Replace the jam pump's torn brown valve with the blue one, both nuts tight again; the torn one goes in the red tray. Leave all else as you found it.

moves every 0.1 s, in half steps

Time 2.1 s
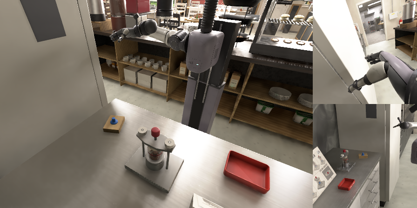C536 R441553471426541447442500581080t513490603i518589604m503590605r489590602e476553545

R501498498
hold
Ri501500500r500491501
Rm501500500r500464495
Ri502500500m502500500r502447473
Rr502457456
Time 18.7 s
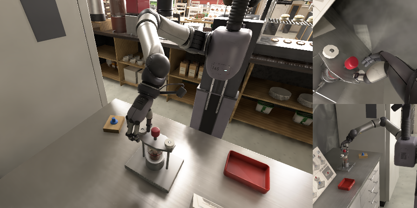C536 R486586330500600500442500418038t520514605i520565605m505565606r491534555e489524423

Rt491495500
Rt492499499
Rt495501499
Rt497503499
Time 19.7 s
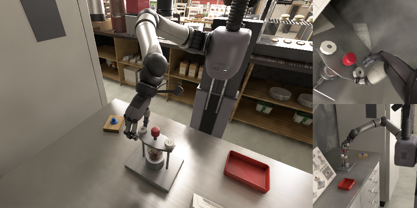C536 R484586332500600500442500418042t511510604i520565605m505565606r491534555e488525424

R465500494500502500500t501508500
R467500482t500509500
R481500466t501509499
R498498459t502507499
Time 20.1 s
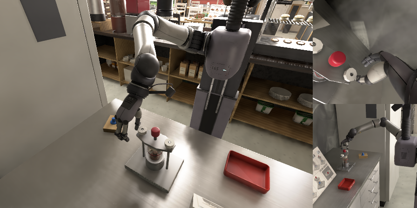C536 R478586329500600500442500419036t512516604i520565605m505565606r491534555e488526422

R516498463t501500500
R527498473t501497500
R534498490t500496500
R538498503
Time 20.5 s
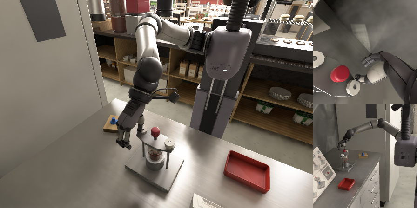C536 R481586324500600500442500419035t513517604i520565605m505565606r491534555e491527417

R535498519t500496501e493494514
R526500533
R509500540t500492501
R492500543t497490501
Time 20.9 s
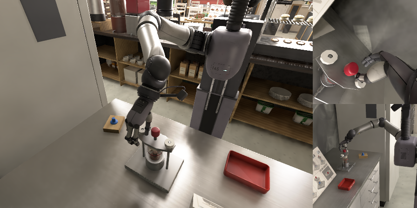C536 R486586327500600500442500419033t517519604i520565605m505565606r491534555e489525420

R474500534t495491500
R463500522t492493500
R459500502t491499500
R463500484t492504500
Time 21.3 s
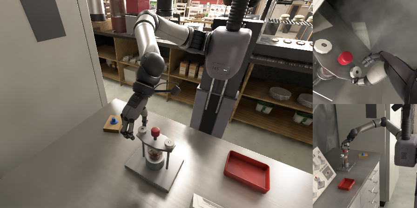C536 R481586332500600500442500419046t512506605i520565605m505565606r491534555e487526424

R477500469t496506500
R496500462t500506500
R515498465t503504500
R528498474t505503500
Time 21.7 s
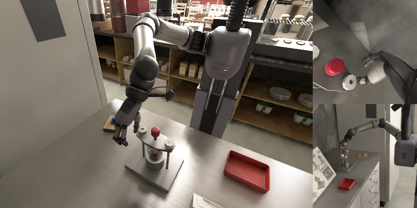C536 R478586326500600500442500419038t508513605i520565605m505565606r491534555e489528419

R537498487t505501500
R541498502t506499500
R540498519t506497500
R528500534t504494500
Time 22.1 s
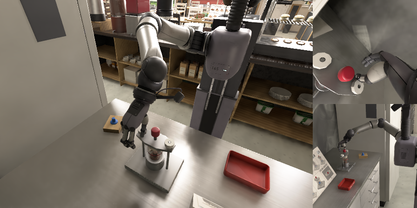C536 R484586324500600500442500419032t513520604i520565605m505565606r491534555e491526418

R509500542t502492501
R492500540t499491501
R475500532t496492501
R464500520t493495500
